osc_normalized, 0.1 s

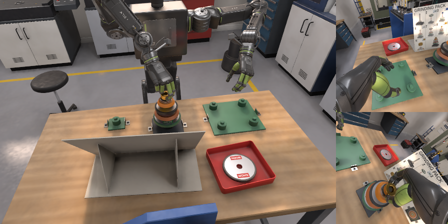R 455 -16 195, -1 0 -100, 86 51 -1, 33, tips 15 23 124, 24 71 125, 5 71 126, -10 43 56, -22 42 51. L 379 300 155, 4 -47 -88, -100 -10 0, 62, tips 15 -8 124, 24 -85 125, 6 -85 126, -10 -40 66, -21 -40 59. Base. Camera 1176 -69 723, -75 6 -66, 12 99 -4

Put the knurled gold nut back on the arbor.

[0.000, 0.000, 0.000, 0.000, 0.000, -0.154, 0.63, 0.000, 0.000, 0.000, 0.000, 0.000, 0.000, 0.000, 0.000, 0.000, 0.000, 0.000, 0.000, 0.000, 0.000, 0.000, 0.000, 0.000, 0.000, 0.000, 0.000, 0.000, -0.28, 0.000, 0.000, 0.000, 0.000, 0.000, 0.000, 0.000, 0.000, 0.000, 0.000, 0.000, 0.000, 0.000, 0.000, 0.000, 0.000, 0.000, 0.000]
